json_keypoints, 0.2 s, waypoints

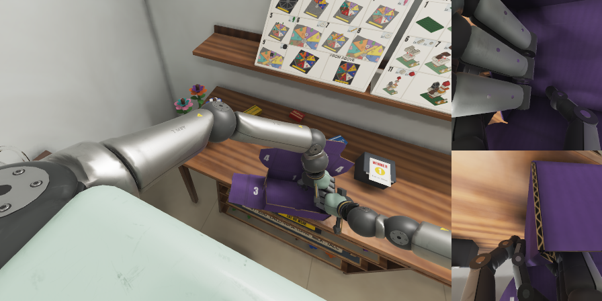R 546 -195 803, 60 21 -77, -38 93 -4, 14, tips 0 -19 145, 23 16 146, 0 13 145, -23 10 144. L 560 -160 801, 17 -35 -92, -14 92 -37, 61, tips 0 40 145, 23 -39 146, 0 -39 147, -23 -38 146. Base. Camera 120 31 1501, 52 26 -81, 44 -90 0
{"right": {"points": [474.4, -220.3, 895.3, 552.9, -210.9, 803.5, 540.1, -179.3, 802.1], "thumb": [0.0, -18.7, 145.0], "index": [23.0, 16.0, 146.3], "middle": [0.0, 13.1, 144.8], "ring": [-23.0, 10.5, 144.0]}, "left": {"points": [539.6, -117.9, 911.7, 554.4, -122.6, 786.1, 565.5, -196.6, 816.0], "thumb": [0.0, 39.5, 145.2], "index": [23.0, -39.3, 146.0], "middle": [0.0, -38.7, 146.8], "ring": [-23.0, -38.0, 146.4]}, "base": [0.0, 0.0, 0.000]}

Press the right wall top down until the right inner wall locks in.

{"right": {"points": [476.1, -225.7, 895.7, 551.9, -210.5, 803.4, 544.5, -191.9, 802.6], "thumb": [0.0, -15.8, 144.0], "index": [23.0, 12.9, 145.1], "middle": [0.0, 11.0, 144.7], "ring": [-23.0, 10.4, 144.9]}, "left": {"points": [538.9, -114.0, 907.1, 554.0, -117.8, 782.0, 564.3, -189.5, 809.4], "thumb": [0.0, 39.2, 145.2], "index": [23.0, -23.3, 144.1], "middle": [0.0, -36.1, 147.4], "ring": [-23.0, -38.2, 146.4]}}
